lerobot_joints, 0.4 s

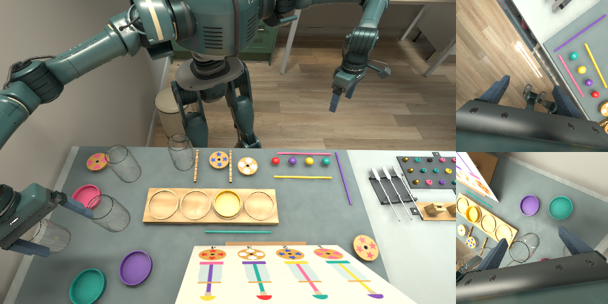R joints 57 78 -42 65 98 -91 -28, 457 -573 207, 27 29 -92, 26 -94 -22, 103. L joints 93 71 -93 126 -99 86 -110, 392 292 164, 17 5 -98, 26 -97 0, 88. Torso joints 416. Base. Camera 718 -321 726, -47 26 -84, 45 89 2
{"right_j1.pos": 57.3, "right_j2.pos": 77.6, "right_j3.pos": -41.6, "right_j4.pos": 64.9, "right_j5.pos": 97.9, "right_j6.pos": -90.9, "right_j7.pos": -27.7, "right_grip.pos": 94, "left_j1.pos": 92.6, "left_j2.pos": 71.2, "left_j3.pos": -93.3, "left_j4.pos": 126.2, "left_j5.pos": -99.4, "left_j6.pos": 85.5, "left_j7.pos": -109.6, "left_grip.pos": 80, "t1.pos": 415.6, "forward.pos": 0.0, "left.pos": 0.0, "turn_left.pos": 0.0}

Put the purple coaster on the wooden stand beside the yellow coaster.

{"right_j1.pos": 72.2, "right_j2.pos": 65.6, "right_j3.pos": -56.5, "right_j4.pos": 57.7, "right_j5.pos": 90.0, "right_j6.pos": -93.3, "right_j7.pos": -42.8, "right_grip.pos": 94, "left_j1.pos": 92.6, "left_j2.pos": 71.2, "left_j3.pos": -93.3, "left_j4.pos": 126.2, "left_j5.pos": -99.5, "left_j6.pos": 85.4, "left_j7.pos": -109.6, "left_grip.pos": 80, "t1.pos": 416.2, "forward.pos": -0.2, "left.pos": 0.0, "turn_left.pos": 0.0}
